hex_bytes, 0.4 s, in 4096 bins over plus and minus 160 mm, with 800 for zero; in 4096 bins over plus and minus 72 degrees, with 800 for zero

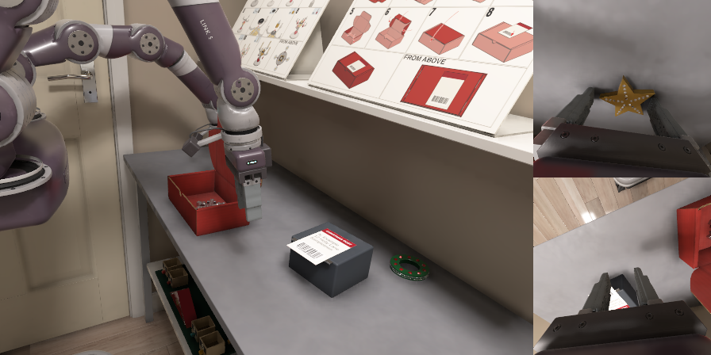R -11 314 629, 14 99 4, -33 1 94, 42. L -95 439 1193, 23 97 10, -41 0 91, 94. Base. Camera 454, 3 37 93, 100 -7 0

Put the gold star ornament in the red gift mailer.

8037FA8017FE8048008CD80180280480080080014F800800800
